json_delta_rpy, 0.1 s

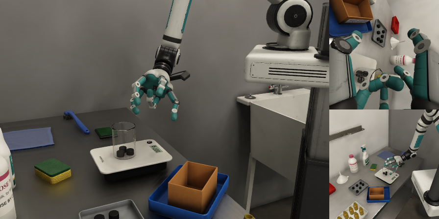R 416 346 1095, -6 87 -48, 94 21 26, 82, tips 0 -82 147, 82 -27 147, 19 26 147, -19 26 146, 20 7 93. Camera 68 1133 1364, 33 -89 -30, -94 -35 0

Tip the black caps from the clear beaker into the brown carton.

{"arm": {"position": {"x": 10.7, "y": -7.5, "z": -5.6}, "rotation": {"roll": 2.2, "pitch": 2.1, "yaw": -2.8}}}
